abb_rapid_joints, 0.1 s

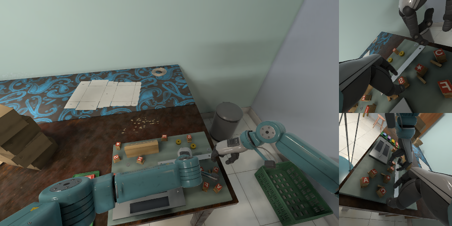R joints 11 48 -20 101 76 -65 -54, 390 -270 837, 0 0 -100, 36 93 0, 21, tips 15 22 124, 15 72 126, 6 43 75. L joints 49 -7 -90 75 8 -77 82, 406 -127 807, 0 0 -100, -99 14 0, 20, tips 15 -22 124, 15 -71 125, 6 -43 74. Torso joints 362. Base. Camera 129 -14 1420, 69 -12 -72, -18 -98 0
T_ROB_R: MoveAbsJ [11.3,47.8,-20.2,101.3,76.0,-65.1,-53.5], vmax, fine, tool0;
T_ROB_R: g_MoveTo 20.5;
T_ROB_R: Set_thumb [15.2,22.1,124.0];
T_ROB_R: Set_index [15.5,71.7,125.6];
T_ROB_R: Set_middle [6.1,43.4,74.6];
T_ROB_L: MoveAbsJ [49.2,-7.3,-89.9,74.7,7.6,-77.3,82.3], vmax, fine, tool0;
T_ROB_L: g_MoveTo 20.0;
T_ROB_L: Set_thumb [15.0,-22.4,124.2];
T_ROB_L: Set_index [15.3,-71.4,125.2];
T_ROB_L: Set_middle [6.2,-43.3,74.3];
Set_torso [362.4];
Set_base [0.0,0.0,0.0];

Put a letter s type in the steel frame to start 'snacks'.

T_ROB_R: g_MoveTo 20.4;
T_ROB_R: Set_thumb [15.4,21.9,124.0];
T_ROB_R: Set_index [15.3,71.0,124.8];
T_ROB_R: Set_middle [6.0,43.6,74.1];
T_ROB_L: MoveAbsJ [48.6,-7.5,-90.2,73.3,7.1,-76.2,82.5], vmax, fine, tool0;
T_ROB_L: g_MoveTo 15.6;
T_ROB_L: Set_thumb [15.0,-27.4,124.2];
T_ROB_L: Set_index [15.3,-66.4,125.2];
T_ROB_L: Set_middle [6.1,-43.4,74.3];
Set_base [-0.2,0.0,0.0];
